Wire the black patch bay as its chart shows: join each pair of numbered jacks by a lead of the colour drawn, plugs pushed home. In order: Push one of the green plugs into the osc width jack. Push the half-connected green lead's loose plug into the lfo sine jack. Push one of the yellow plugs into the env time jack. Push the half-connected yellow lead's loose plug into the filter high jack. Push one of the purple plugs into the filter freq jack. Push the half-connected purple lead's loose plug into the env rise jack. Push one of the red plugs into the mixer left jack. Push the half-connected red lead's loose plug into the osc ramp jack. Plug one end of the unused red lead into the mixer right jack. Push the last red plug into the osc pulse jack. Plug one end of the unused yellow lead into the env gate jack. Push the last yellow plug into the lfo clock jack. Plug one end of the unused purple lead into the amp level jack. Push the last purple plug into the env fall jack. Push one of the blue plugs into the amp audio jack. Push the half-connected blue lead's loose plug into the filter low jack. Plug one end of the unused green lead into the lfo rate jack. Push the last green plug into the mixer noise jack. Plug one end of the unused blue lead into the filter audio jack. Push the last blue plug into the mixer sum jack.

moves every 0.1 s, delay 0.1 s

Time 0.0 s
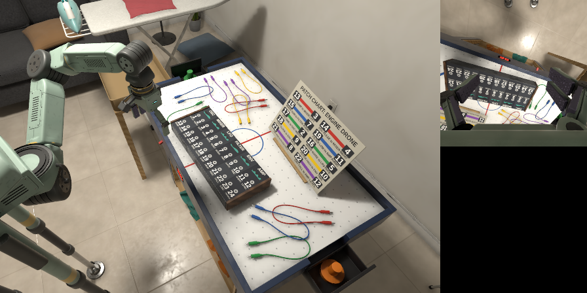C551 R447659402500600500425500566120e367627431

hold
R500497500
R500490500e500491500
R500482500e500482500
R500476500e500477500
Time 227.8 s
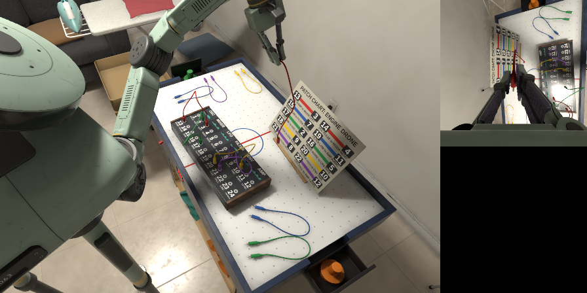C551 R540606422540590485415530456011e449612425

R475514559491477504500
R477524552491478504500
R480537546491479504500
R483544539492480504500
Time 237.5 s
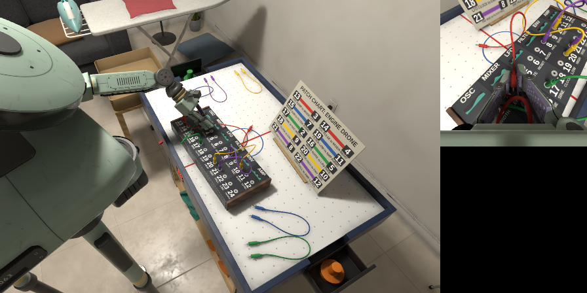C551 R491697440568568474464500407011e372639410

R516496494496500490500
R506498497
Re499497499
R500500500
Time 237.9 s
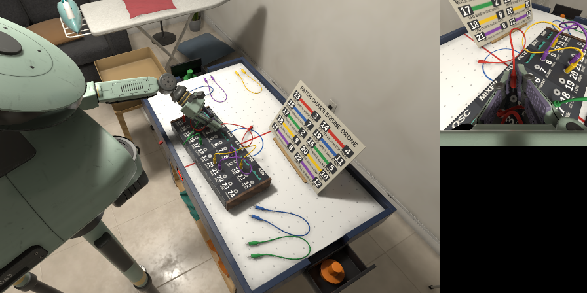C551 R498696437577557471464500407011e372649412

hold
hold
R500505500
R499508500501500501500
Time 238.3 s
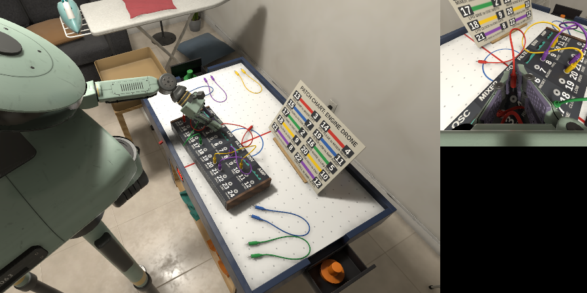C551 R498696437577557471464500407011e373648412

R495507502
R491503503
R492503503
R496505502
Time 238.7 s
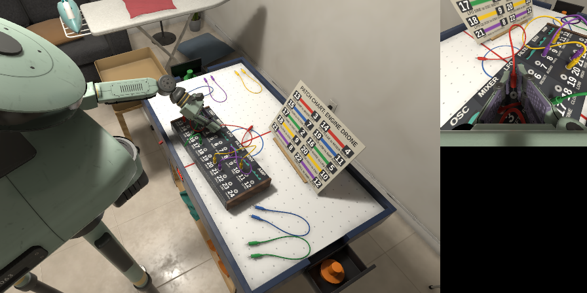C551 R496698438576558471465500406011e372648411

R497506502
R495507502
R494507503502500507500
R495507503505500513500
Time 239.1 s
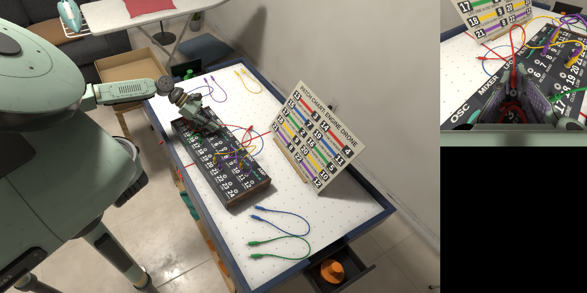C551 R496698438577557471464501407011e371650410

R497503502506500516500
R495502503506500517500
R494501503506500517500
R495501502507500517500e520462503
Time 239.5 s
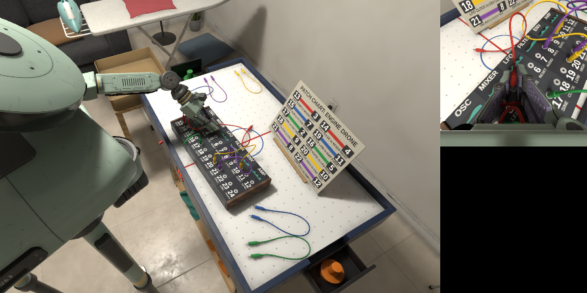C551 R495699438567569474464500407011e376635413

R497501502507500516500e520471504
R497501502506500516500e519478505
R497501502506500516500e520481506
R497500502506500516500e519484506
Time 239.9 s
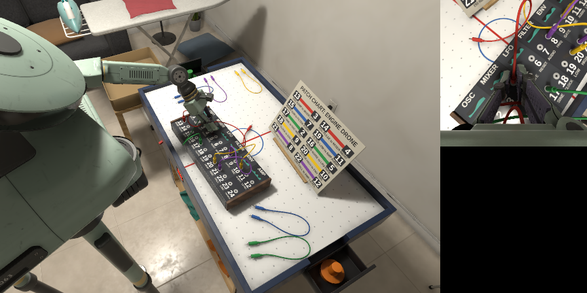C551 R494699438548586481464500407011e384623414

R497500501504500511500
hold
hold
R498502501501500501490e499504502
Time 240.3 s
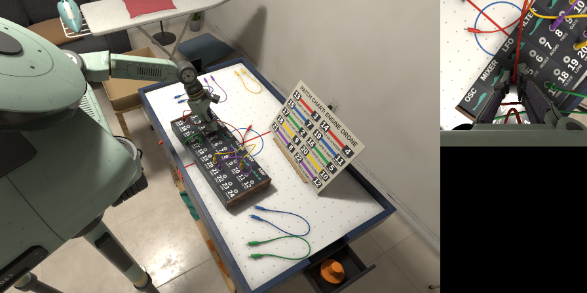C551 R493699439535592486464500407011e390619416

R499504500e498508503
R499507500e498512504
R499510501e498514505
R499509501e498513505
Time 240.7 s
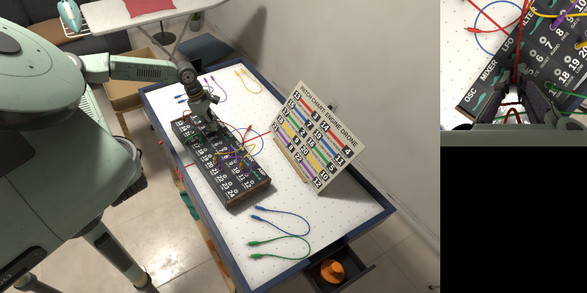C551 R493699439535593487464501407011e389622417

R499511501e498514505
R499513501e497515504
R499513501e498514504
hold
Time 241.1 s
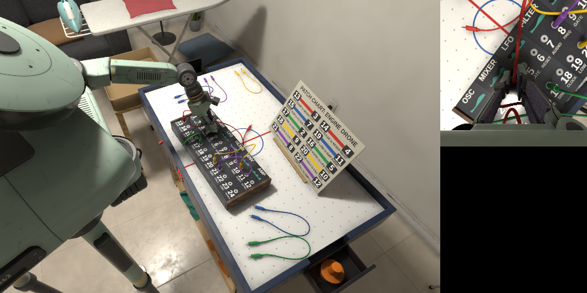C551 R493701439536593487464501407010e387627419

R499513501
hold
hold
R499507500
R499502500500500502510
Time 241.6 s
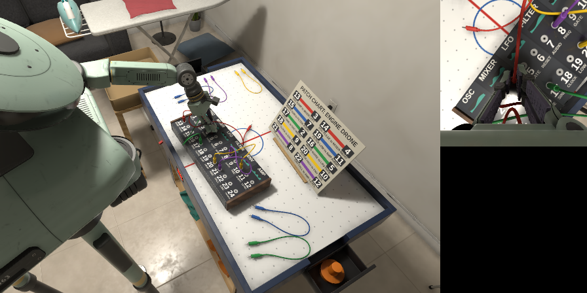C551 R493701439536592487464501407010e387629419

R499501500
hold
R500499500500500500500
hold
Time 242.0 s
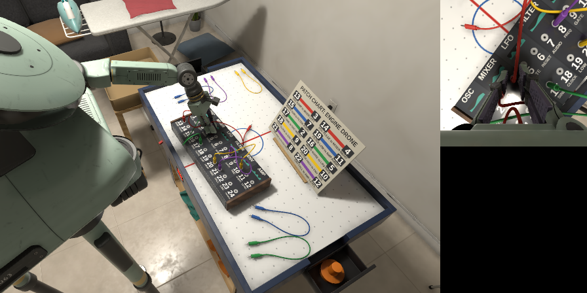C551 R493701439535593487464500407021e387628419

hold
hold
R499496500
R497491501
R495482502
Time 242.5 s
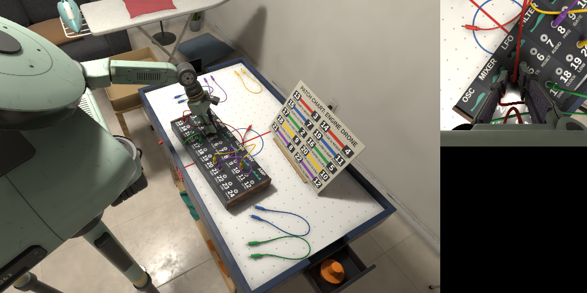C551 R493700439535593487464500407021e387628419

R494473503501501500505
R494461502502504500500e495495494
R495449501502506501500e497498497
R497440501503509501500e503492498
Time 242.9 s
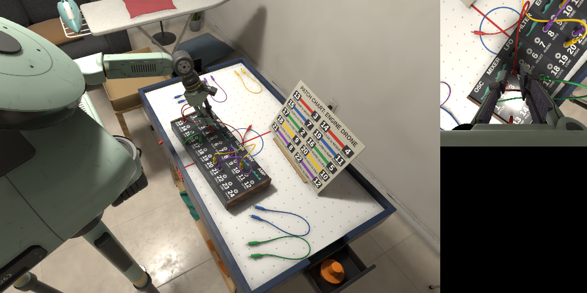C551 R490687440534593487461502408026e385625416

R502438501505512501500e511494505
R511442502507518502500e522494512
R521454504509524503500
R534470508512532504500
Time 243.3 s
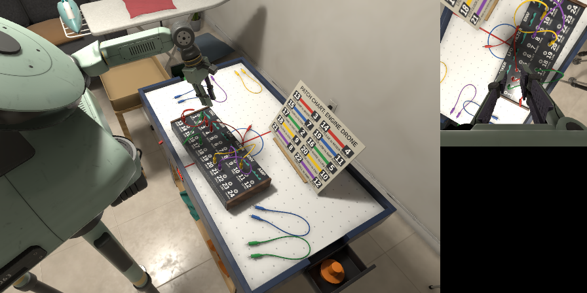C551 R492663441530595489443508418026e388623418

R544483511513539504500
R552493513514545505500
R556499514514548506500
R554505514512546507500
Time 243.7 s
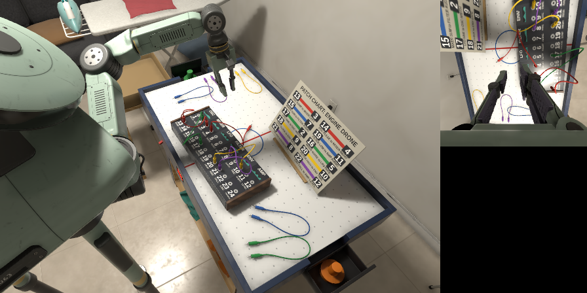C551 R508656445520598492411514457026e412620427

R550511513510544507500
R540525511507538506500
R528538509505530505500e534513503
R516554506504522504500e515516504
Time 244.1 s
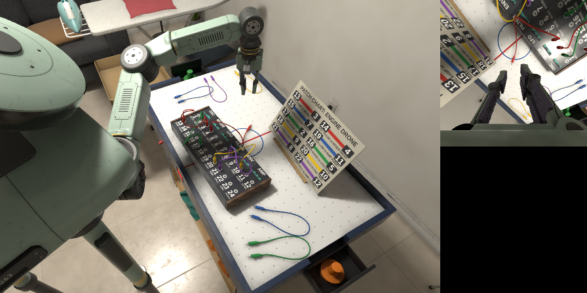C551 R529663450505600497403506524026e439623431

R507563503503515502500e503522507
R502568501502511501500
R500565501501509501500
R499554500501506501500
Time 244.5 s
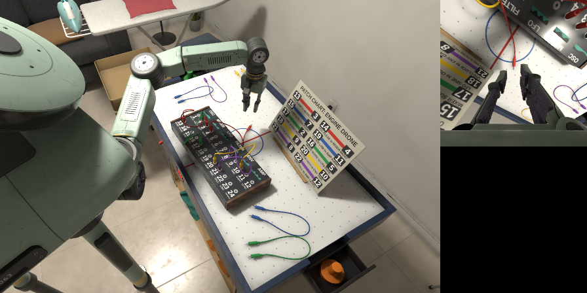C551 R532688452501600500410501544026e443632434

R499542500501504501500
R500529500
R500516500
R500506500
